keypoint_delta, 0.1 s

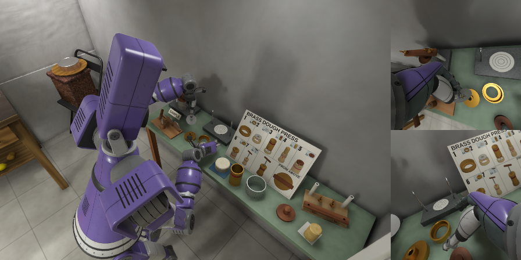R 50 937 826, -12 63 77, 99 0 15, 90, tips 15 -6 124, 24 99 125, 6 100 125, -10 40 66. L -33 855 973, -7 88 -46, -8 -47 -88, 0, tips 15 -39 124, 24 -51 125, 8 -51 125, -10 -43 56. Base. Camera 1854, -1 71 70, 100 1 0

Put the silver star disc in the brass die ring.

R500500500504500500495501499t500500500m500500500r500500499 L528535481519489484515492482t503474488i497513494m496512493r500500500 B500500500
